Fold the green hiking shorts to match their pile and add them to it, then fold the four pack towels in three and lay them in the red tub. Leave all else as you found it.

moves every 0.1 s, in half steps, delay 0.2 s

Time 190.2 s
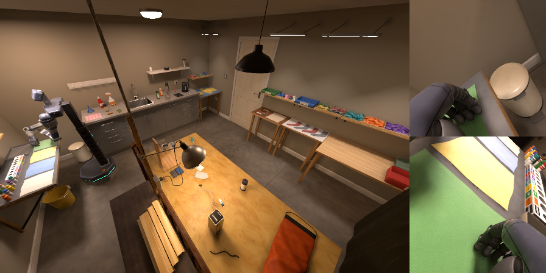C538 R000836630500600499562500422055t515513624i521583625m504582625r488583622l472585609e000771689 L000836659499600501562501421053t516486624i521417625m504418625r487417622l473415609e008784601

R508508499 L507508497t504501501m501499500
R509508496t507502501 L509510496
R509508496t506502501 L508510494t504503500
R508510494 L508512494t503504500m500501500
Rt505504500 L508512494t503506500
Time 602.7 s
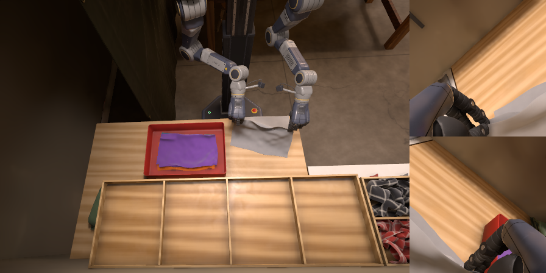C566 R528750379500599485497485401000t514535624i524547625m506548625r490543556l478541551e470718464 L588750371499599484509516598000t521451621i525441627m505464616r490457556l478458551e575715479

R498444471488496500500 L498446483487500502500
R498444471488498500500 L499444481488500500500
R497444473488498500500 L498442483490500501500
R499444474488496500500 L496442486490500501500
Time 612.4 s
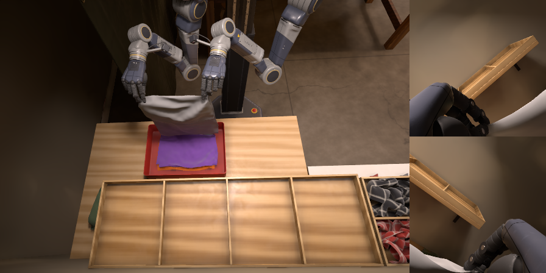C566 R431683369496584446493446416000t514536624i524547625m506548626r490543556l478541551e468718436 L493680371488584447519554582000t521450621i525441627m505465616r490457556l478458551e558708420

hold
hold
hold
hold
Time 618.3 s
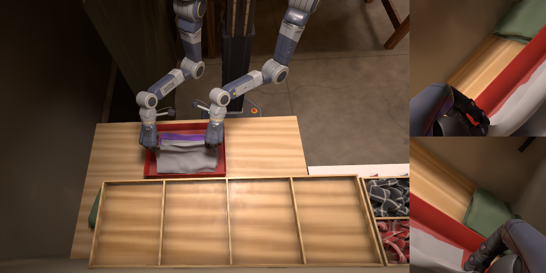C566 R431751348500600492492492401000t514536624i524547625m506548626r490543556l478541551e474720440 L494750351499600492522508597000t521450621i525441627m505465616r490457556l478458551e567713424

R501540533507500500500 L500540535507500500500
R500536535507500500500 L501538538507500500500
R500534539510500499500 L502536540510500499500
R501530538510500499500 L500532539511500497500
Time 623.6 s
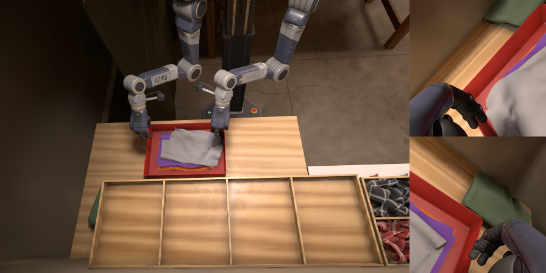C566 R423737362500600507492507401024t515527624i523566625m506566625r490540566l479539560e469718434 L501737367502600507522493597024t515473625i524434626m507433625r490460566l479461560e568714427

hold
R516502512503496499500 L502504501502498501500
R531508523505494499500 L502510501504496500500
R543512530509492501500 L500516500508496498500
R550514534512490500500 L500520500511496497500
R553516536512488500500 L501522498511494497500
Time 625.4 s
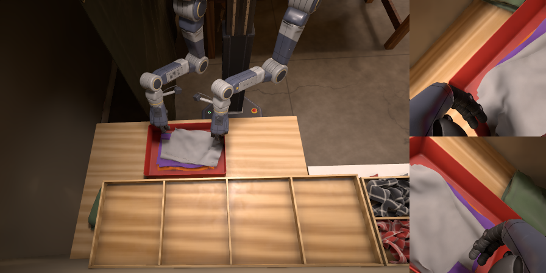C566 R441743376499598521506521402024t515527624i523566625m506566625r490540566l479539560e477720446 L501745366504598520514480597024t515473625i524434626m507433625r490460566l479461560e565712424

L501512463490498497500
L501520459489498496500
L501526454486498496500
L500532456484498495500
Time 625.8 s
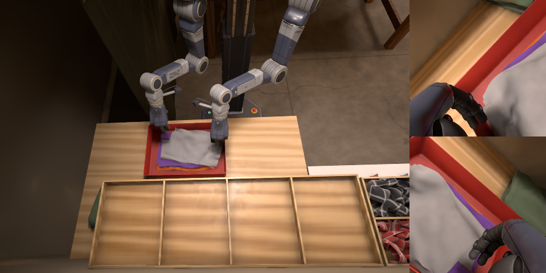C566 R441743376499598521506521402024t515527624i523566625m506566625r490540566l479539560e477720446 L501748357506599514513485598024t515473625i524434626m507433625r490460566l479461560e564711421

L502538462484498495500
L502540469487500495500
L503544476489500496500
L502540485490500497500
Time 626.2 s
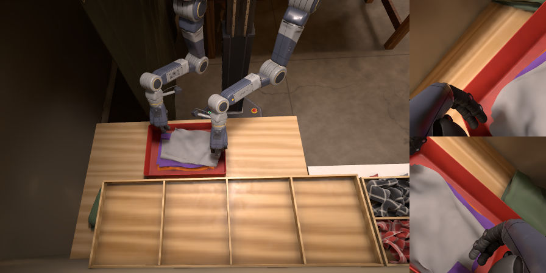C566 R441743376499598521506521402024t515527624i523566625m506566625r490540566l479539560e477720446 L501757348510599504512495599024t515473625i524434626m507433625r490460566l479461560e563709419

L502530492494500499500
L503518495496500500500
L503508499
hold
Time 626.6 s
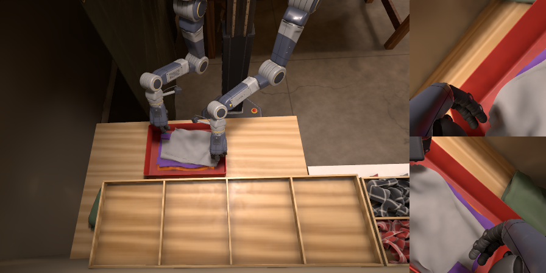C566 R441743376499598521506521402024t515527624i523566625m506566625r490540566l479539560e477720446 L501764345512599499511500599024t515473625i524434626m507433625r490460566l479461560e562709418

hold
L502514501
L501528498
L501534498
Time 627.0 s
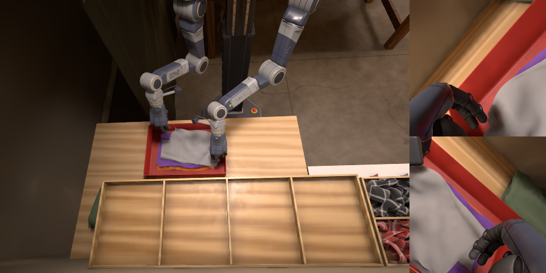C566 R441743376499598521506521402024t515527624i523566625m506566625r490540566l479539560e477720446 L501766345512599499512500599024t515473625i524434626m507433625r490460566l479461560e562709418

L501532498
L500518500
L501504503
hold
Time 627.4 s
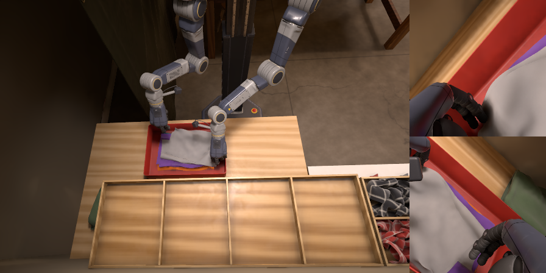C566 R441743375499598521506521402024t515527624i523566625m506566625r490540566l479539560e477720446 L501772344512599499512500599024t515473625i524434626m507433625r490460566l479461560e561708418

hold
hold
Lt500495500i500505500m500504500
Lt500494500i500506500m500505500
Li500506500m500505500
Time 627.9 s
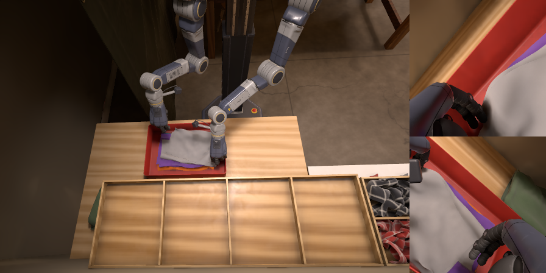C566 R441743376499598521506521402024t515527624i523566625m506566625r490540566l479539560e477720446 L501772344512599499512500599022t515472625i524435626m507434625r490460566l479461560e561708418

Lt500495500i500506500m500505500
Lt500495500i500506500m500505500
Lt500495500i499506500m500505500
Lt500494500i499507500m500506500
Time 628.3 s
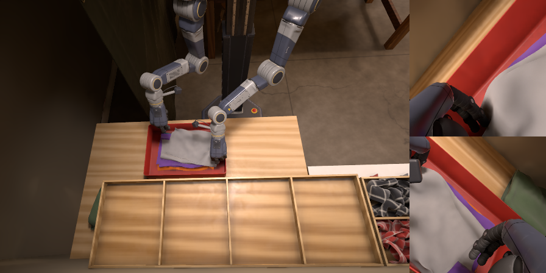C566 R441743376499598521506521402024t515527624i523566625m506566625r490540566l479539560e477720446 L501772344512599499512500599008t515466625i524443626m507441626r490460566l479461560e561708418

Lt500494500i500507500m500506500
Lt500494499i500507498m500506499
Lt500493499m500506499
Lt500493499m500505500
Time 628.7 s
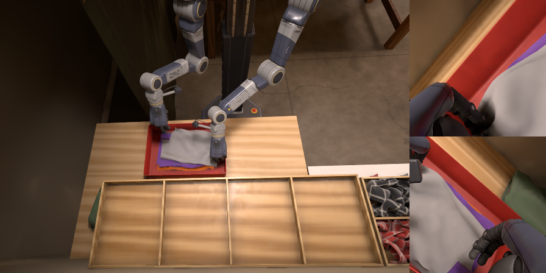C566 R441743376499598521506521402024t515527624i523566625m506566625r490540566l479539560e477720446 L501772344512599499512500599000t515461625i525449626m507448625r490460566l479461560e561708418

Lt501490496i498505498m499503498
Lt503473488i495514495m498511494r500500498l500500498
Lt506459476i492521490m497517488r500500497l501500497
Lt507456473i491524488m497519487r500500497
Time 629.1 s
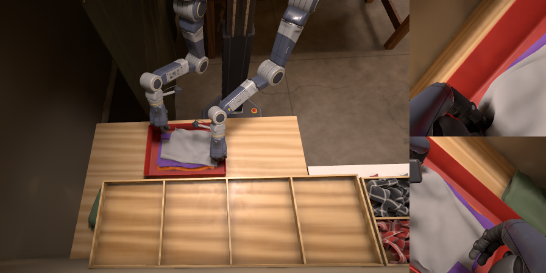C566 R441743376499598521506521402024t515527624i523566625m506566625r490540566l479539560e477720446 L501772344512599499512500599000t514459625i525449626m507452624r490460566l479461559e561708418

Li491523488m497517488r500500497l501499497
Lr500500497
Lm498516489r500500497l500500498
Lr500500497l500500498
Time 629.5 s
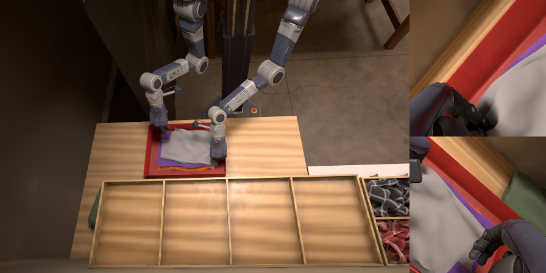C566 R441743376499598521506521402024t515527624i523566625m506566625r490540566l479539560e477720446 L501772344512599499512500599000t515456624i525449626m506455623r490460562l479460556e561708418

Ll500500498
L502496501r500499497l500499498
L499486502l500499498
L498472503
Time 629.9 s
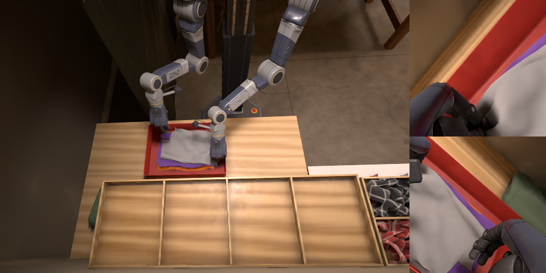C566 R441743376499598521506521402024t515527624i523566625m506566625r490540566l479539560e477720446 L501772344512599499512500599000t515456624i525449626m506455623r490460559l479460553e561708418

L496460507496502502500r500499499l500499499
L493454508495504504500l500499499
L490452508493506508500r499499499
L490452508492508509500r499499499e519508504
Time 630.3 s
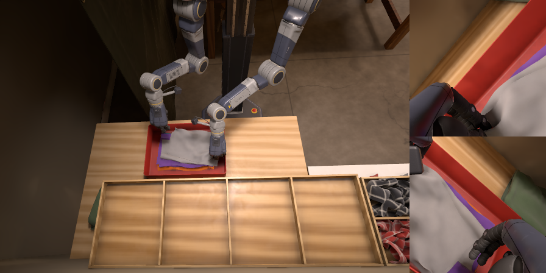C566 R441743376499598521506521402024t515527624i523566625m506566625r490540566l479539560e477720446 L499764345511599496513502599000t515456624i525449626m506455623r490459557l478458551e562709419

L490460508493508508500r499498499
L491468507494506506500
L495484504
L499494502499500502500
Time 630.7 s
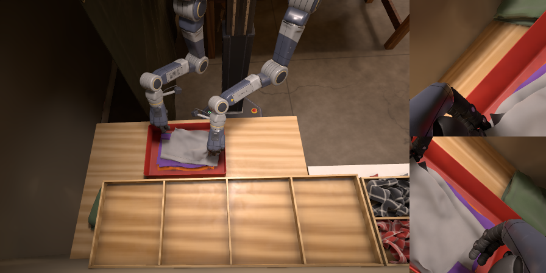C566 R441743376499598521506521402024t515527624i523566625m506566625r490540566l479539560e477720446 L497755346504599491518508598000t515456624i525449626m506455623r490457556l478458551e565711420

L502498501
hold
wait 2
L499488502499502502500
L496474502499506502500
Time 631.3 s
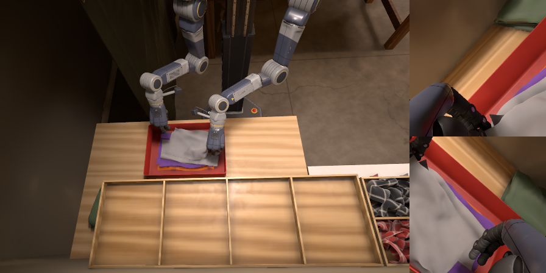C566 R441743376499598521506521402024t515527624i523566625m506566625r490540566l479539560e477720446 L496755346504599490518509598000t515456624i525449626m506455623r489457556l478458551e565711420

L495460501496508502500
L493450500495510504500
L492442502497514505500
L490438501497514505500
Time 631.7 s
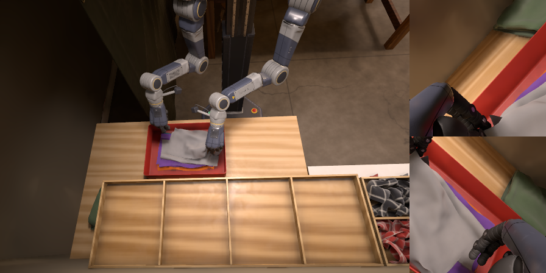C566 R441743376499598521506521402024t515527624i523566625m506566625r490540566l479539560e477720446 L495748345502599488523511597000t515456624i525450626m506455623r489457556l478458551e566711420

L488438500495514504500
L488438500494514506500
L488438500494512506500
L490438501494510506500
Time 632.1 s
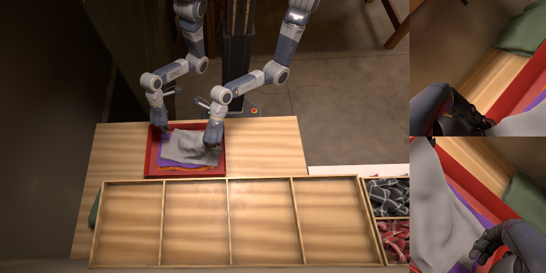C566 R441743376499598521506521402024t515527624i523566625m506566625r490540566l479539560e477720446 L492735345497599485533515593000t515456624i525450626m506455623r489457556l478458551e566710418

L490440501492506505500
L488440500491502504500
L487438502490502506500
L488438500490502506500
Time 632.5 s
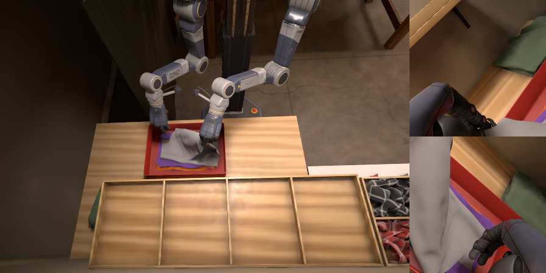C566 R441743376499598521506521402024t515527624i523566625m506566625r490540566l479539560e477720446 L489722345492598480538521590000t515456624i525450626m506455623r489457556l478458551e565708416

L488438500488502505500
L487438502488502505500
L487440502491502504500
L487440499491502504500
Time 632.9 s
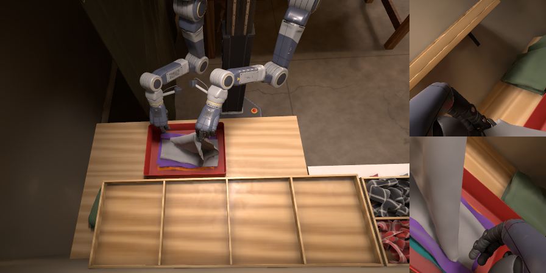C566 R441743376499598521506521402024t515527624i523566625m506566625r490540566l479539560e477720446 L486708344488595472538530587000t515456624i525450626m506455623r489457556l478458551e562706413

L488444500490502506500
L490448501491500504500
L493458500494500503500
L495470501495502504500
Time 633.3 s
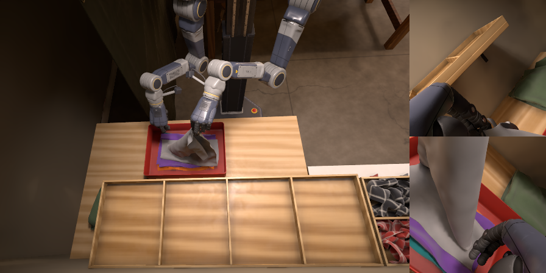C566 R441743376499598521506521402024t515527624i523566625m506566625r490540566l479539560e477720446 L482695343485593466538538584000t515456624i525450626m506455623r489457556l478458551e559702410

L499484502
L501494503
hold
hold
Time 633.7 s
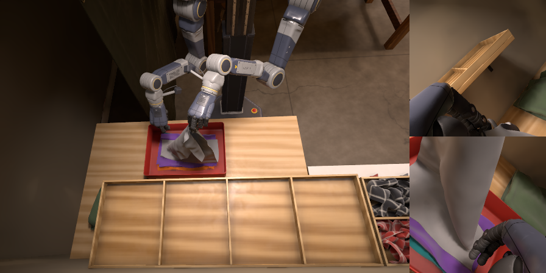C566 R441743376499598521506521402024t515527624i523566625m506566625r490540566l479539560e477720446 L481690343483591463538541583000t515456624i525450626m506455623r489457556l478458551e558701409

hold
hold
hold
hold
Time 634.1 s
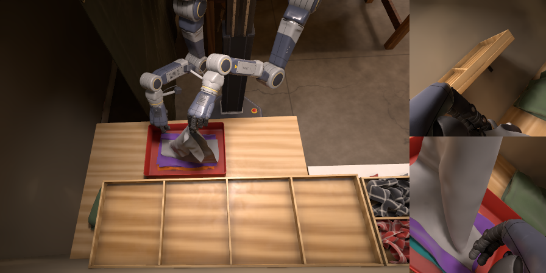C566 R441743376499598521506521402024t515527624i523566625m506566625r490540566l479539560e477720446 L481690343483591463538541583000t515456624i525450626m506455623r489457556l478458551e558701409

hold
hold
hold
hold
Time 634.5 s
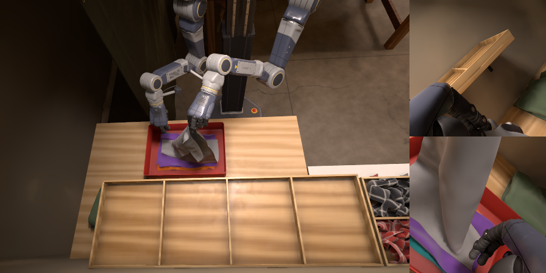C566 R441743376499598521506521402024t515527624i523566625m506566625r490540566l479539560e477720446 L481690343483591463538541583000t515456624i525450626m506455623r489457556l478458551e558701409

hold
hold
hold
hold
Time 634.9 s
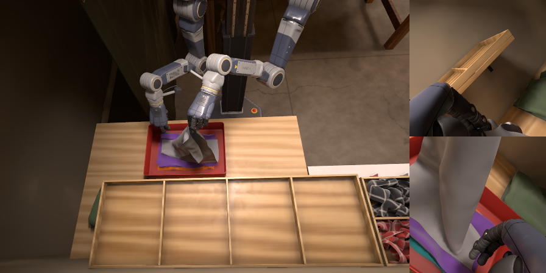C566 R441743376499598521506521402024t515527624i523566625m506566625r490540566l479539560e477720446 L481690343483591463538541583000t515456624i525450626m506455623r489457556l478458551e558701409

hold
hold
hold
hold
hold
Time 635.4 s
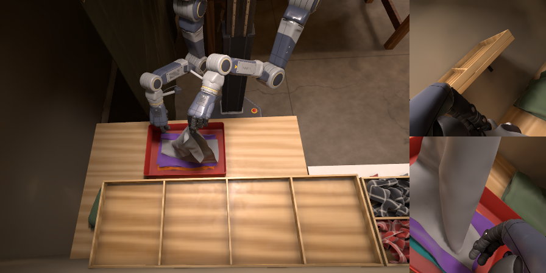C566 R441743376499598521506521402024t515527624i523566625m506566625r490540566l479539560e477720446 L481690343483591463538541583000t515456624i525450626m506455623r489457556l478458551e558701409

hold
hold
hold
Rt500498500i500502500m500502500 L499484502497498501500
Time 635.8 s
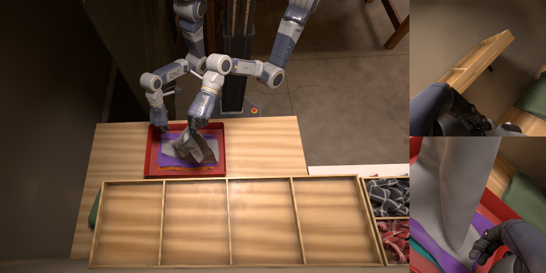C566 R441743376499598521506521402024t515527624i523566625m506566625r490540566l479539560e477720446 L481690343483591463538541583000t515456624i525450626m506455623r489457556l478458551e558701409

Rt500495500i500505500m500505500 L495468501495498501500
L491452504494500503500
L491440504491500504500
L492430502488498505500
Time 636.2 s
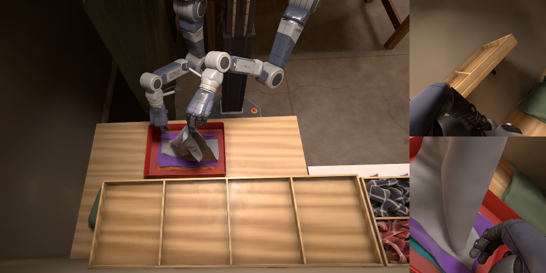C566 R441743376499598521506521402032t515523624i523570625m506571625r490540566l479539560e477720446 L479684343482590460537544582000t515456624i525450626m506455623r489457556l478458551e556699407

L493424500488498505500
L497422501490498506500e485466475
L502424501490500506500
L506424501490500506500
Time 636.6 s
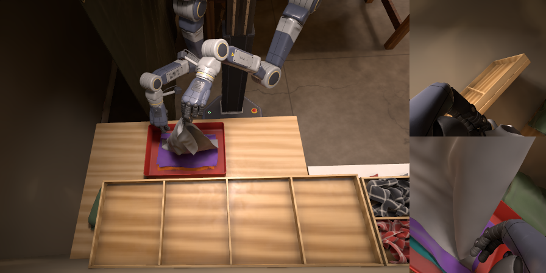C566 R441743376499598521506521402034t515522624i523571625m506571625r490540566l479539560e477720446 L477668342480586452534552578000t515456624i525450626m506455623r489457556l478458551e551692403

L510422499490500506500
L510422499488500505500
L514424499490500506500
L517426498490500506500
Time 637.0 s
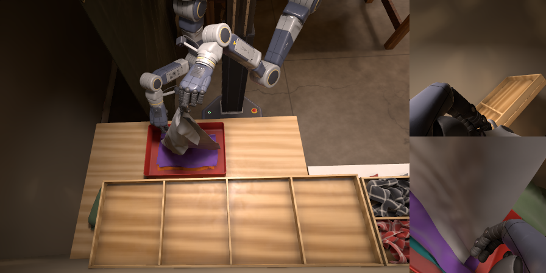C566 R441743376499598521506521402034t515522624i523571625m506571625r490540566l479539560e477720446 L478651341477581446532559574000t515456624i525450626m506455623r489457556l478458551e548685398

L520426498490500506500
L524426498488500505500
L529430498488500505500
L542446499487500506500
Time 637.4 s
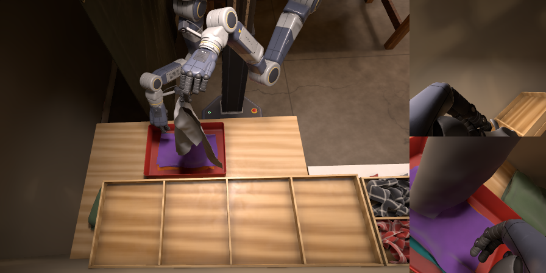C566 R441743376499598521506521402034t515522624i523571625m506571625r490540566l479539560e477720446 L482634340474575439530566569000t515456624i525449626m506455623r489457556l478458551e547678395

L560466500489500507500
L572484500494502503500
L578496502
L580502503500502500500
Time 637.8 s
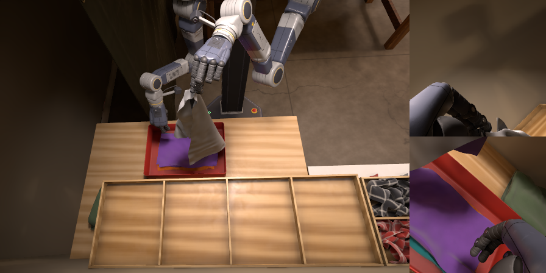C566 R441743376499598521506521402034t515522624i523571625m506571625r490540566l479539560e477720446 L494626339471569434528572563000t515456624i525449626m506455623r489457556l478458551e552678392

R502498501 L580504503500502500500
R506494497498500496500 L579502504
R511486490496500491500 L577502503500502500500
R517480482493500484500 L577502503
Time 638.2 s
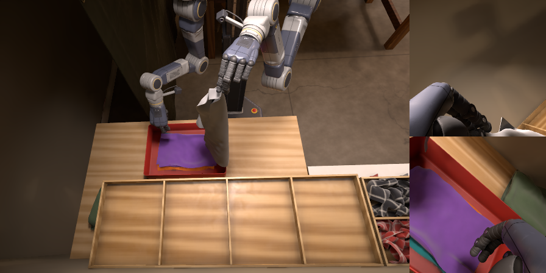C566 R442743375500598520506520402034t515522624i523571625m506571625r490540566l479539560e477720446 L511626339470569434529572563000t515456624i525449626m506455623r489457556l478458551e560683391

R525478477492500482500 L579504504
R530476473491500481500 L579506504503502499500e545510494
R535476472490500478500 L579510504504504498500
R540476472494500475500 L577516503504504498500
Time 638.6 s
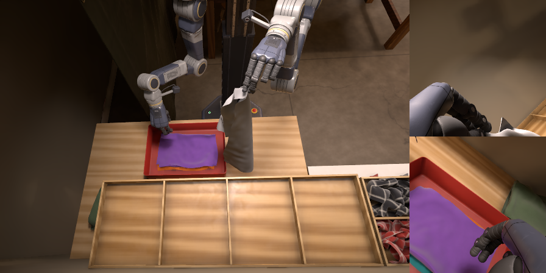C566 R447738369513598515509514401034t515522624i523571625m506571625r490540566l479539560e475720442 L528628340469570435530572563000t515456624i525449626m506455623r489457556l478458551e569686390

R544476472496500475500 L574522504505502499500
R548478473496500475500 L571530505506502497500
R550478474496500475500 L568534507506504497500
R553480473496500475500 L563540507506504497500
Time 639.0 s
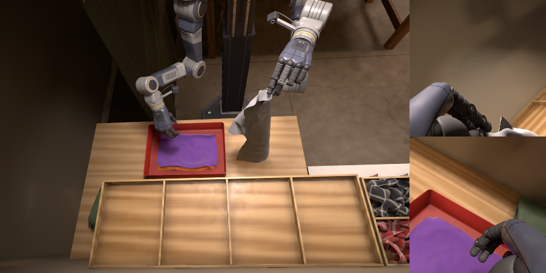C566 R457733363532594511511508401034t515522624i523571625m506571625r490540566l479539560e473719438 L544633340469572438533569564000t515456624i525449626m506455623r489457556l478458551e578690392

R556482472496502475500 L560546505506502497500
R560484473496502475500 L553552505508502498500
R562486474496500475500 L544556507509502496500
R561492475496500475500 L535558507511500493500
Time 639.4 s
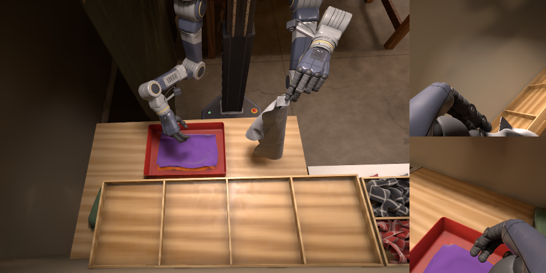C566 R471729356549587509511504401034t515522624i523571625m506571625r490540566l479539560e474719437 L557644341469576443536565567000t514456624i525449626m506455623r489457556l478458551e585697398

R561496475496502475500 L525558505511500493500
R563500476499502474500 L515548506509500496500
R564502477502500478500 L509534505506500497500
R566502478503500479500 L503518502504500498500
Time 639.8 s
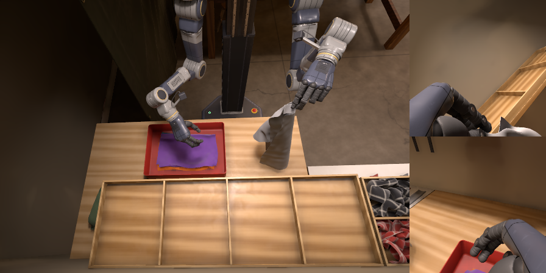C566 R485727350565575508511500401034t515522624i523571625m506571625r490540566l479539560e475719437 L563656343473581449539558572000t514456624i525449626m506455623r489457556l478458551e587704405

R566500478502500478500
R563500479500500479500
R558502483501502482500
R547500488501502487500
